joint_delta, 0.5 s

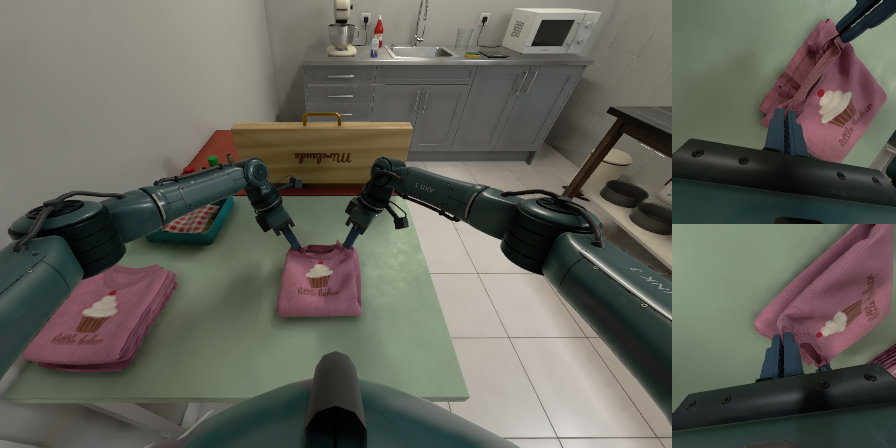R joints 74 12 -88 47 -77 73 -32, 568 -34 853, -13 38 -91, -87 41 29, 4. L joints 75 22 -89 54 105 -73 -36, 567 106 852, -12 -37 -92, -87 -41 28, 3. Torso joints 412. Base. Head 0 43. Camera 112 0 1345, 73 0 -68, 0 -100 0

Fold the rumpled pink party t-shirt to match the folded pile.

R487484498463493483473499 L484488503471490520474501 B500500500
